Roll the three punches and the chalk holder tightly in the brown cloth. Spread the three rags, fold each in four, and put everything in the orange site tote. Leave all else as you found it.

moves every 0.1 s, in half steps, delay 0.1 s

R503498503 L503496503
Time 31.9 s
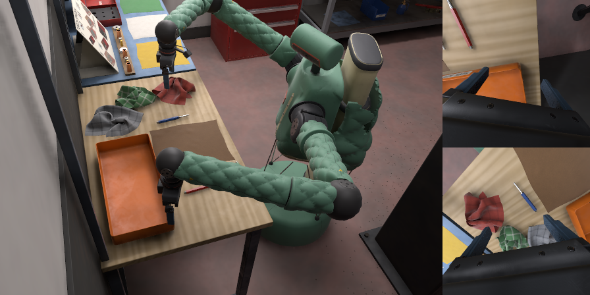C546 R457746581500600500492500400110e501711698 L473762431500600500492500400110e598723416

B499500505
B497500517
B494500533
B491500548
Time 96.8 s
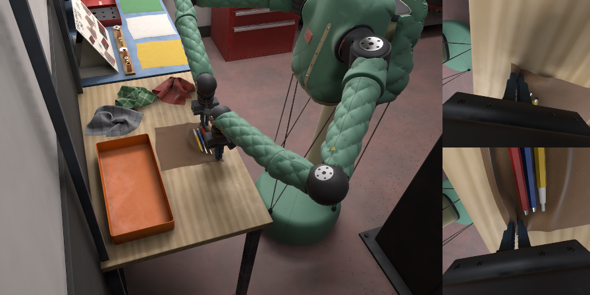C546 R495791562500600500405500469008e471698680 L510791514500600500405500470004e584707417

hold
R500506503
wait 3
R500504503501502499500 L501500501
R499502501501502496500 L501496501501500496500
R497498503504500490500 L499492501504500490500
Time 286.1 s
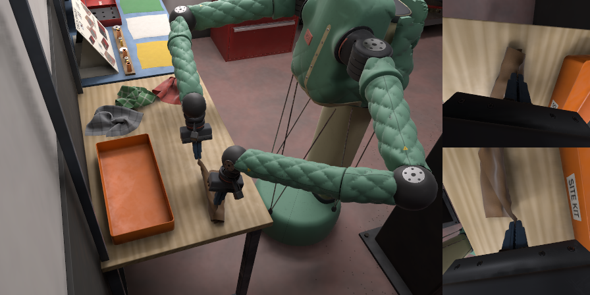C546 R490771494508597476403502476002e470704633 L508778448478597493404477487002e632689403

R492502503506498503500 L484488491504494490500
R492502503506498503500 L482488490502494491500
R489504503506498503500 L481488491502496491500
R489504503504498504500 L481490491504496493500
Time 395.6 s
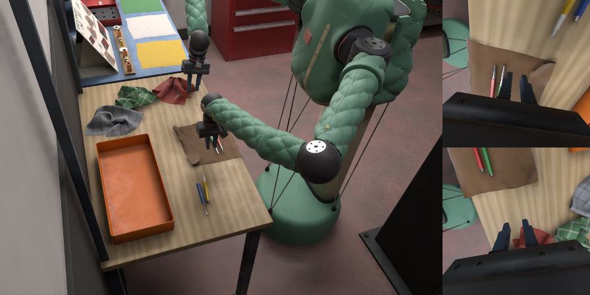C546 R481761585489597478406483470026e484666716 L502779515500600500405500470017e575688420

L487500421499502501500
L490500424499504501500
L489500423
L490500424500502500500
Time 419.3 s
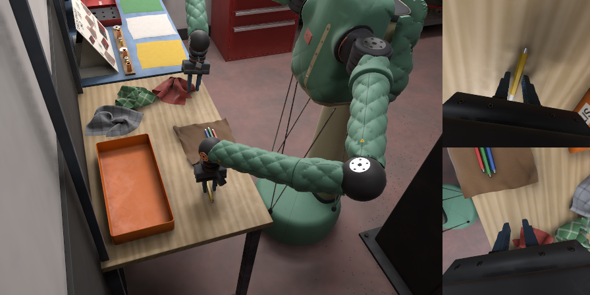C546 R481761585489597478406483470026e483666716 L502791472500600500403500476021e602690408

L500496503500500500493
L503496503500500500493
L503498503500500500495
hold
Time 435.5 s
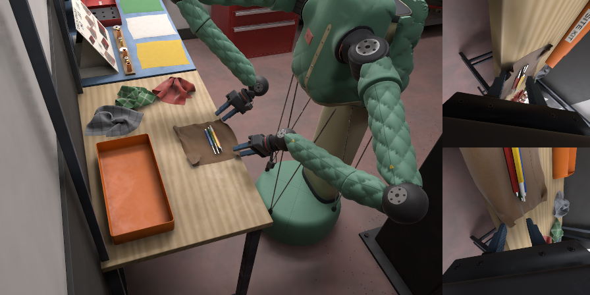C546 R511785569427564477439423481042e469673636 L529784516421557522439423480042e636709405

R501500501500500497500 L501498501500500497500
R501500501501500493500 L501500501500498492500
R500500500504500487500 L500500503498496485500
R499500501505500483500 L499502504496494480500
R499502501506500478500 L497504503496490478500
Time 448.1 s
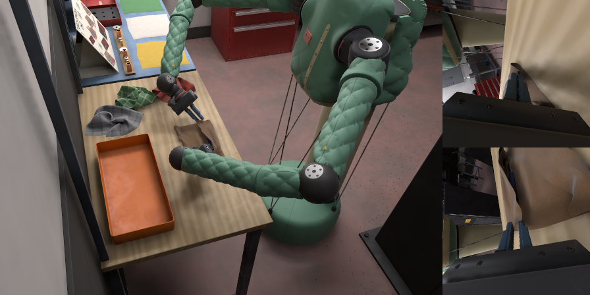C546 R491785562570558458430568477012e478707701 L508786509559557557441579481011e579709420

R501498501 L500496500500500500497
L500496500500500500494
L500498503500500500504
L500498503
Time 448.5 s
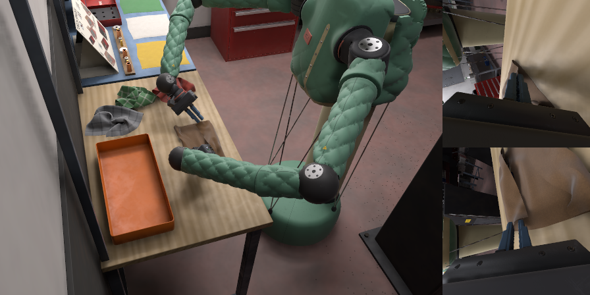C546 R491786562570558458430568477011e478708701 L508786509559557557441579481003e579709420

hold
hold
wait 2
R497498503 L500498500499500501500
R495500503497502503500 L497498497499500504500e486498506
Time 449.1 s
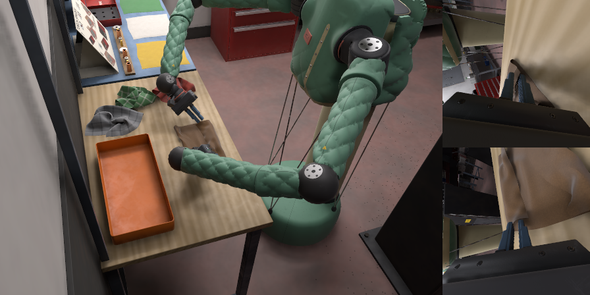C546 R491786562570558458430568477011e478708701 L508786509559557557442579481011e579709420

R490500505497502506500 L494498495498500509500
R488500508496500507500 L492496490498500511500
R486500509498500509500 L492498488496498513500
R485500511496500510500 L491498486496498513500
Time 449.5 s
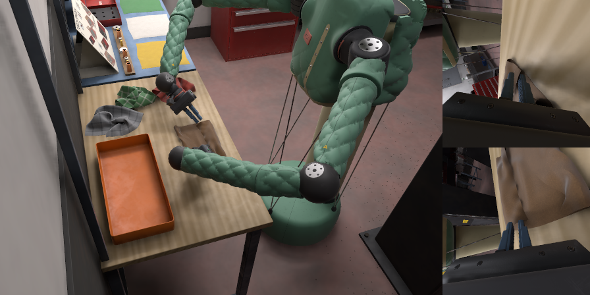C546 R489786563568560457428565477011e478707702 L506786508556561556438576480011e580708419

R485498514498500511500 L493498483498498514500
R485500516499500513500 L495496482497498516500
R488498516499498513500 L499496480497498516500
R490498518498498514500 L498496482497498516500
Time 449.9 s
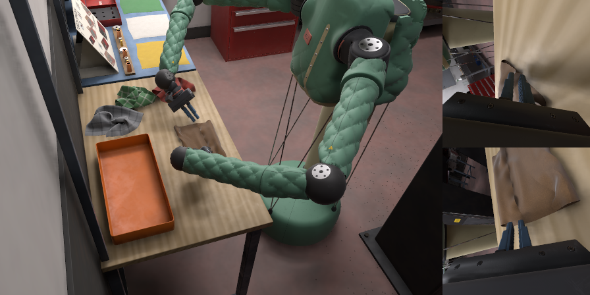C546 R486786565563564456423559476011e479706705 L505787504549567556431569478011e584706417

R489498515498498511500 L499496483498498514500
R488496513499498513500 L498496485498498517500
R486494509501498517500 L497496489495500520500e511490494
R486494506503496521500 L497494489491500522500
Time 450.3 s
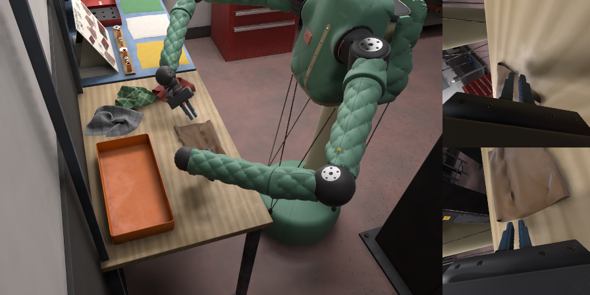C546 R483787568558569456418551474011e480703707 L504786500540573555424560476011e589705414

R486494504504496522500 L497490492490500520500
R485492502504496522500e489468485 L497490492491500522500
R483488501503496524500 L495490493490502523500
R480486501504496525500 L495488493490502523500
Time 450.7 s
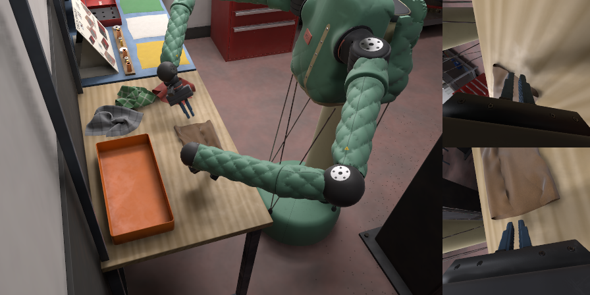C546 R480786569547578459412539473011e479697707 L503785498528582550415546473011e594702412

R483486501504496522500 L496486496491500522500
R483488501504496520500 L497486497491500519500
R487490499504498514500 L497490500494500513500
R492490500502498510500 L499492501496500510500
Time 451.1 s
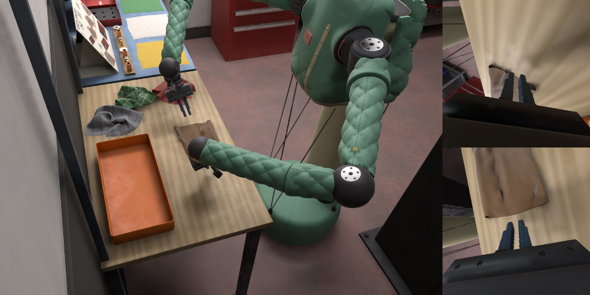C546 R476784568535586462408525471011e478690705 L502783496515588544409530471011e599699410

hold
hold
R501498501
hold
R501498501499500501535 L500496503500500500533
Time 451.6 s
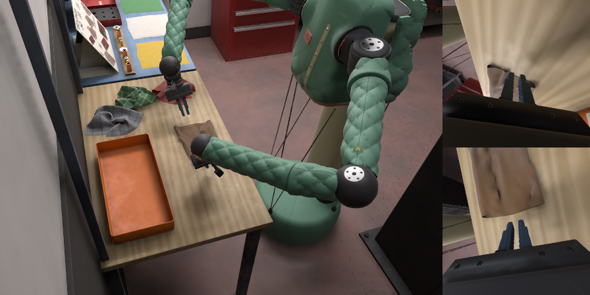C546 R474783568532588464407521470011e477688705 L501783496511590543408526471011e600699410

R501496501500496503500 L500496503499502501500
R501496501502492504500 L499494504496502502500
R499494499500484508500 L499494507496504502500
R497494497499478510500 L498494509495506503500
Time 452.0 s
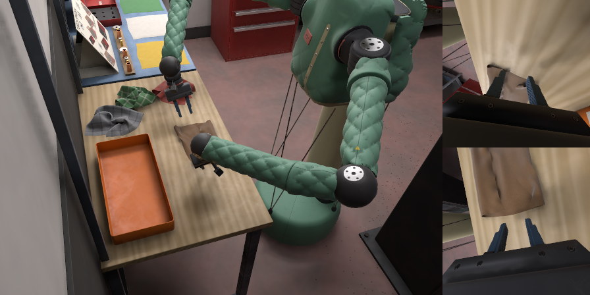C546 R474782568531588465408519467045e477688704 L501782497511590542408525471044e600699410

R497492497501474511500 L496494507493506505500
R497492495499474513500 L495492509492506506500
R497492495501472514500e488494468 L495492509490506505500e469494510
R498494493501470514500e488494465 L495494512492506503500e471492509
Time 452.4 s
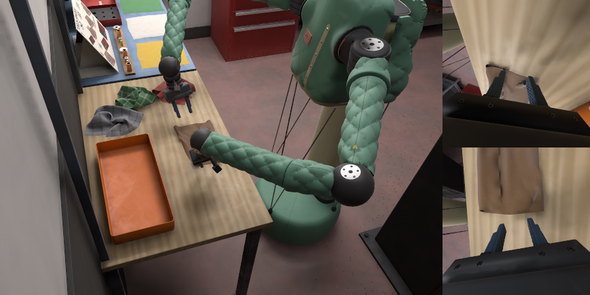C546 R473781566529591470414511450046e476686700 L500782498510592537406520474044e598698410

R498494493501470514500 L495494512493508505500
R495496493499472513500 L495494509493508505500
R497496492499472513500 L495494509492506506500
R497496492501470514500 L495494509492506506500
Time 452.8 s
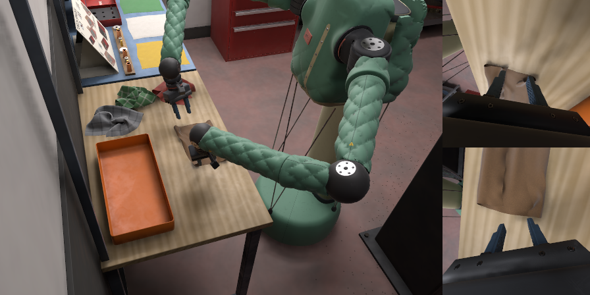C546 R472781564526594477426504433046e474684696 L499781499509595531404516478044e594696411

R497496492501472514500 L496496510490506505500
R498496490501472514500e490496467 L495496512492506503500
R500496492499470513500e491494468 L495498512493508505500
R498496490499470513500 L496498510493508505500
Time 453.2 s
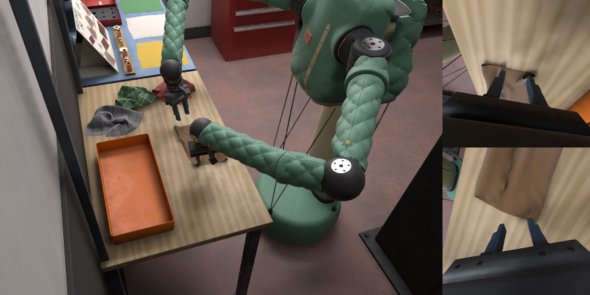C546 R471781562521596482442497419046e472683691 L497781501507596525402512482044e591695412

R498498490501472514500 L496498510490506505500
R497496489499472516500 L493494510490506505500
R498496490501470514500 L493496510492506506500
R498498490501470514500 L496496510493506505500
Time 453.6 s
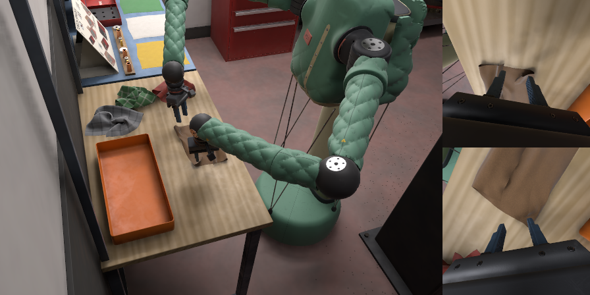C546 R471781560515598486460492408046e471680686 L496781503505598519401508486044e588695414

R498498487499472513500 L496498510493508505500
R498498487501472511500 L495498512492508503500
R498500487503470508500e492496461 L495498512492508503500
R501502484505470507500 L494500513492508503500
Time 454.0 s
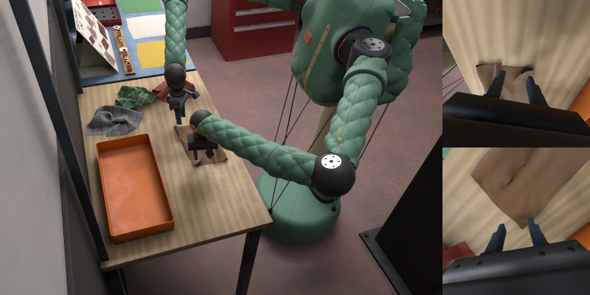C546 R470781557509599489481491402046e470679681 L495781504503599514400504491044e585694415

R502502480506470508500 L494502513490508502500
R499504480506470508500 L495504514490508502500
R499506480503468508500 L495504514490508502500
R499508483505470507500 L495506512490508502500
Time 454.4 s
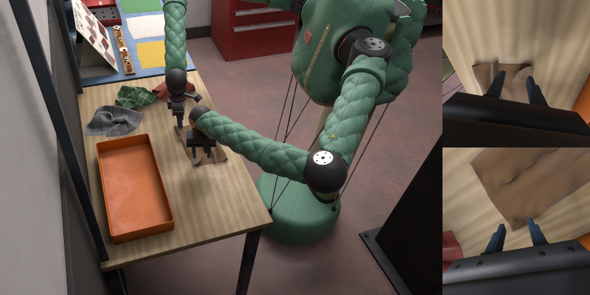C546 R469782552506600495504495400046e469677673 L493782507502600508400502497044e580693417

R501508487505470507500 L496506510490510502500
R501508490505472507500 L498508509492508503500e474502514
R501512496503476505500 L500512506493506502500e478504513
R501516499503484505500 L500514503496504502500e484508509
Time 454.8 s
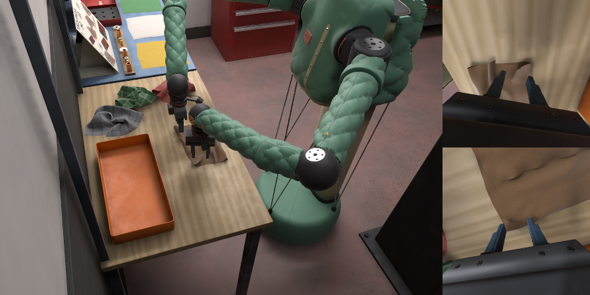C546 R469785549502600499525498403046e468678666 L492785508500600501400500503044e576693419

R500520503 L500518503e482510511
R503524503 L500522503e488516508
R501518501 L500518503
R501512501 L501512501
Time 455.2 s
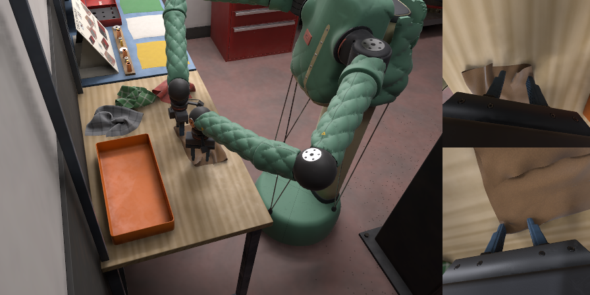C546 R469789549500600500530500405046e468679664 L492789508500600500400500504044e574694420

R503504503500498500500
hold
hold
hold
R500498503500500500490 L501498501499500499480
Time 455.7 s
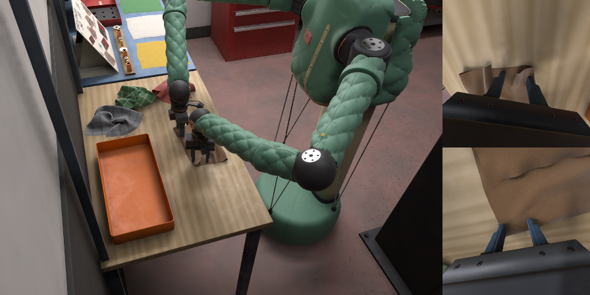C546 R469791549500600500531500405046e468680663 L492790508500600500400500504044e574695420

R500498503500500500490
R501498501499500499490
R501496501499500499490
R501496501500502500490 L502496504
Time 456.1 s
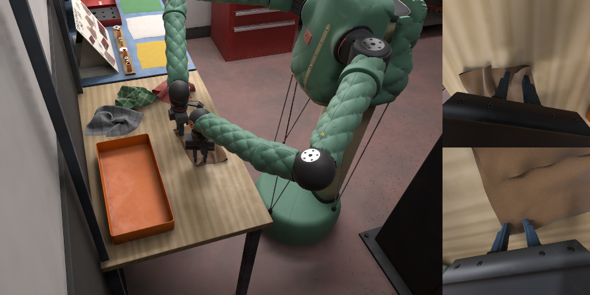C546 R469791549500600500531500405030e468681663 L492791508501600500400501504024e574695421

hold
R501498501499500501504
hold
R502498504
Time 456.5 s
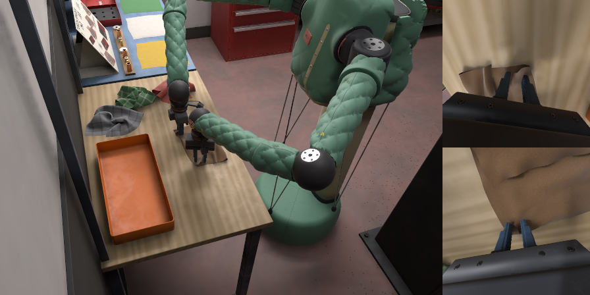C546 R469791549500600500530500405020e468681663 L492790508501600500400501504024e573695421

hold
hold
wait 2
R501496501500500500490 L501498501499500501476
R501496501500500500490
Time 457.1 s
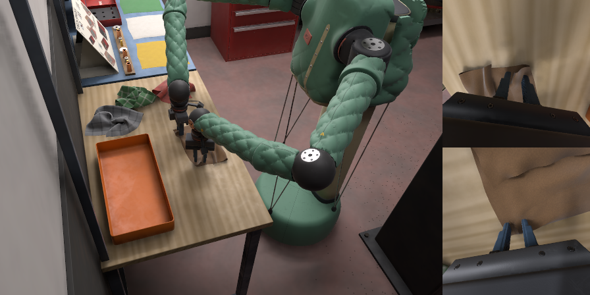C546 R469791549500600499530499405024e468681664 L492790508501600500400501504024e573695421

R501498501500500500490
R502498504500500500492
R502498504500500500493
R500498503500500500493
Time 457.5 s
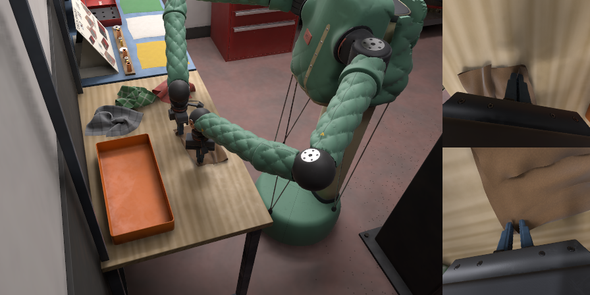C546 R469791549500600499531499405011e468681664 L492791508500600499400500504002e574695421

R500498503 L501496501500500500500
hold
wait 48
R501498501
R503498500501500501500
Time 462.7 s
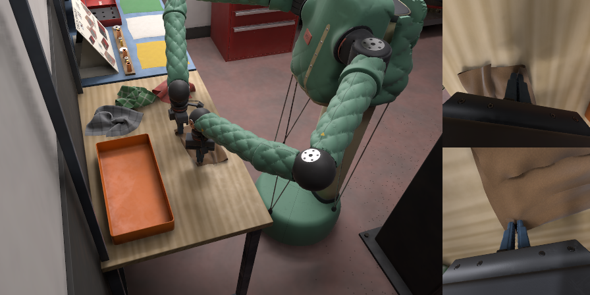C546 R469791549500600499531499405007e468681664 L492790508500600500400500504002e574695421

R503498500 L501498501
R503498500501502501500
hold
R501498501501500501495 L500496503
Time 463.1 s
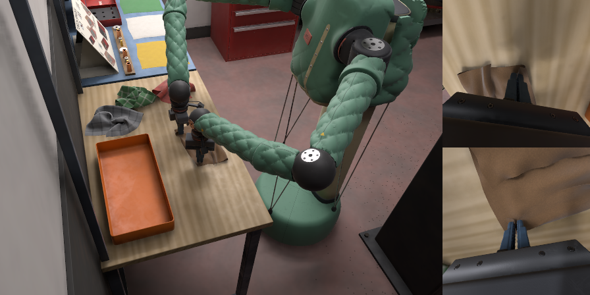C546 R470791548500600500530500405006e468681663 L492790508500600500400500504002e574695421

hold
R501498501500500500500
L503498500
hold
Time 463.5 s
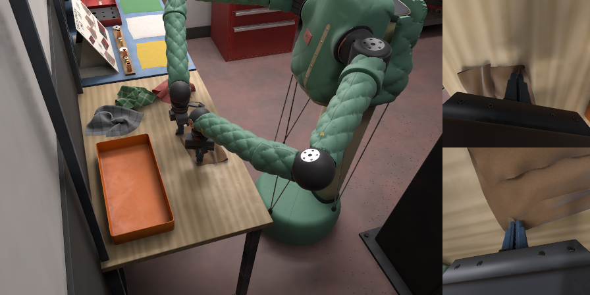C546 R470790548500600500530501405002e468680662 L491790509500600500400500504002e573695421

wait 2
R499494504 L501494501
R499490504 L500492500
R499484504 L499486499
R499480504e500494494 L499482499500500497500
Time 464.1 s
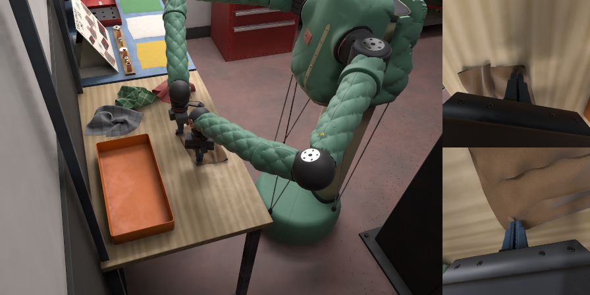C546 R470790548500600500530500405002e468680662 L491790508500600500400500504002e573695421

R499476504e500492497 L497478500
R499474504e500494497 L497478500
R500476503e500498497 L497480500500498500500
R500474503500500500500e500496497 L497478500500496500500
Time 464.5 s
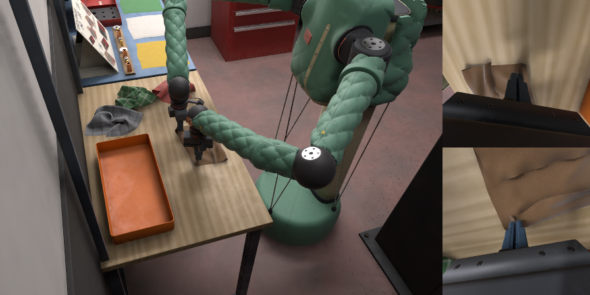C546 R469785548500600500530500405002e468677663 L490786508501600500400501504002e573693421

R502474504e500496500 L500478500500494500500
R502472504e500494500 L500474500499492501500
R504474504e500498497 L500478500499492499500
R504472504e500494500 L499478501499494499500
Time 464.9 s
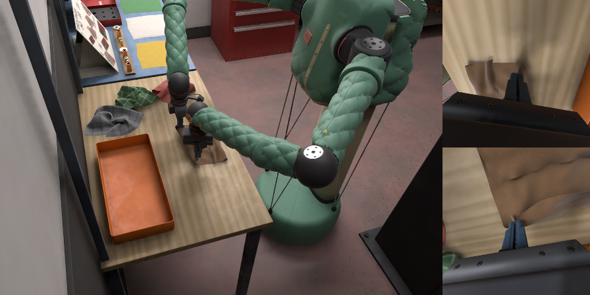C546 R469780548500600500531500405002e468675664 L490782508500600500400500499002e574692420

R503474505e500494500 L500480503499494499500
R503472505e501492496 L501480501500492500500
R504474504 L500480500500492500500
R507476504 L501480499500494500500
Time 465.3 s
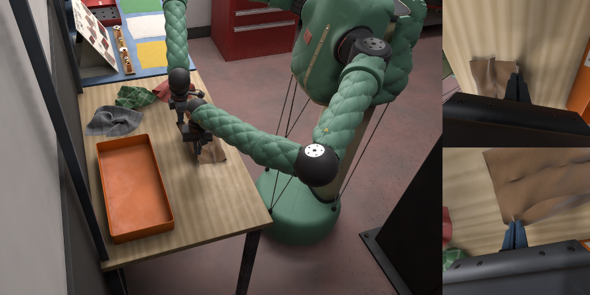C546 R470775548500600500530500405002e468671665 L489778508501600501400501494002e574690420

R507474504 L500478500499494501500
R507476507 L503480503497492500500
R507476507 L504480504499492499500
R510476507 L507480504500494500500
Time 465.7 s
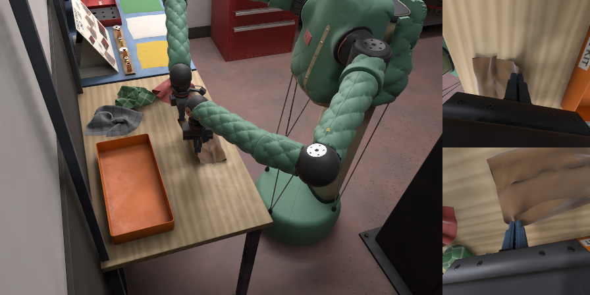C546 R471771549500600500530500405002e469669666 L489775507501600500401501489002e575689420

R513478506 L510482504500494500500e495490503
R517480508 L511482502500494500500e495490503
R517480508 L513480504500492500500e497496503
R519480509 L514482505499492499500
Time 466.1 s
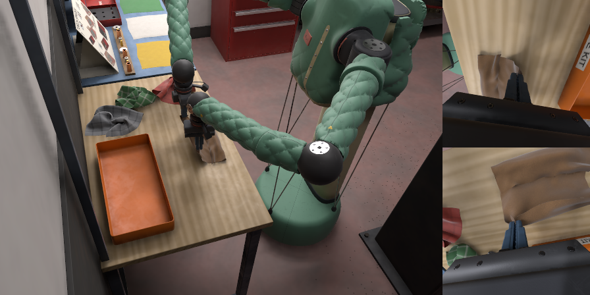C546 R474767550500600500530500405002e469667668 L491771508500600501401500485002e576687419

R519478509 L514482505499494499500
R520486510 L517490508499494499500
R519482509 L516484506500494500500
R519484509 L514486505500494500500
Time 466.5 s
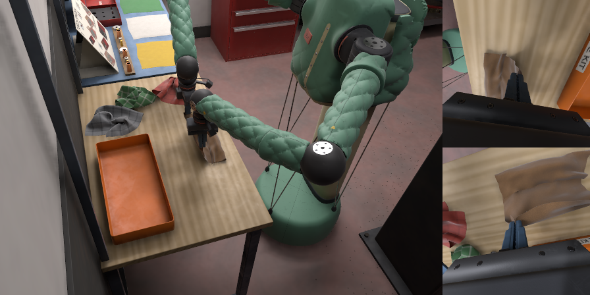C546 R478764551500600500530500405002e469664669 L494769509501600500402501480002e577686418

R520486507 L516488506500494500500
R519488509 L517488508497494500500
R520488510 L517488508497494500500
R522490512 L516490506500494500500
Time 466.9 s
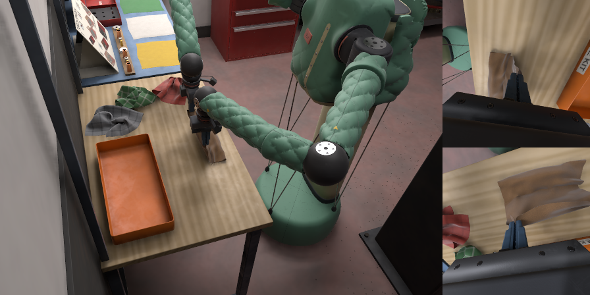C546 R482761552500600500530500405002e470662670 L497766510501600500403500476002e579685417

R523490510 L519490506500494500500
R523490510 L520492507500494500500
R523492510 L520492507
R520494507 L517494508499496499500
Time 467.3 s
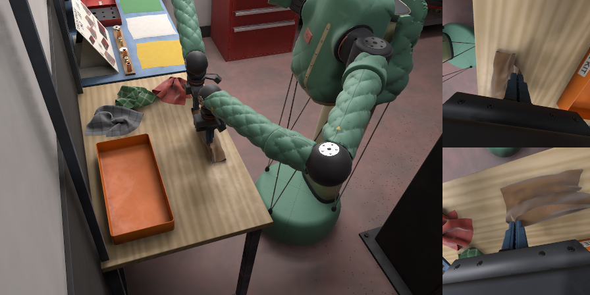C546 R486760554500600500530500405002e470661671 L500765511500600500404500472002e580685417

R516494506 L513494506499496499500
R510494507 L509496505
R506496505 L506496503
hold
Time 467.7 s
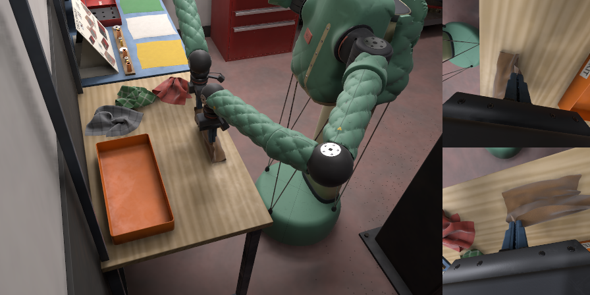C546 R489759554500600500530500405002e470661672 L503765511501600500405501470002e581685416

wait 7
R504496504 L504496504
R507494504 L509494505
R513492506 L513492506
R519490506 L515490508499498501500
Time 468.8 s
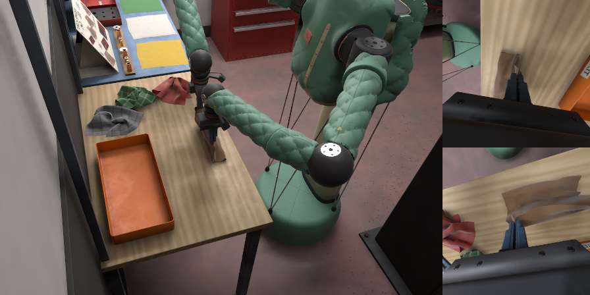C546 R489759554500600500530500405002e470661672 L503764512501600500405501470002e581685416

R522490506 L519490509
R523492507 L520492510
R522494509 L522494509
R522496509e500500497 L520496507500502500500e499498499
